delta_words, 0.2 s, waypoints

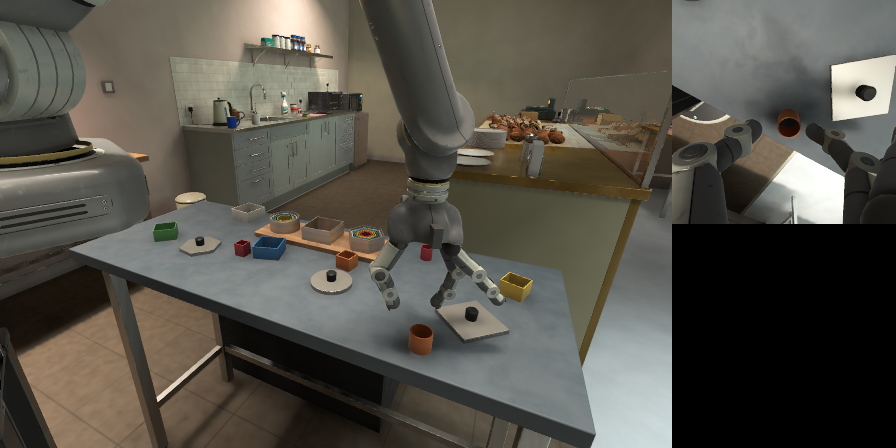R 136 332 492, 0 100 0, 100 0 6, 52, tips 0 -39 176, 30 125 157, 0 37 179, -30 125 157. Base. Camera 1271, 0 38 93, 100 0 0

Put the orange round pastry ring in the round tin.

R right 10 down 17 near 18 tipaway 0 open 1t500500500i500500500m500500500r500500500 B500500500
